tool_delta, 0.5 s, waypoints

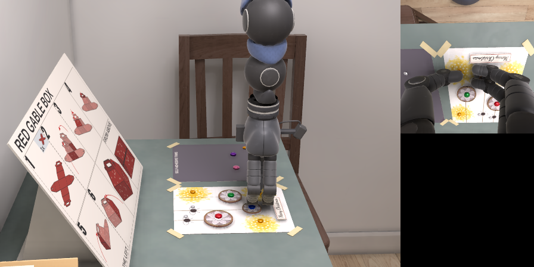R 124 618 1045, 0 100 0, -3 0 -100, 16, tips 0 -20 158, 15 18 160, -15 19 160. Base. Camera 1426, 0 42 91, 100 -1 0

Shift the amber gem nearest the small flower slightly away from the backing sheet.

R499521482500500477501t500499500m500499500 B500500500
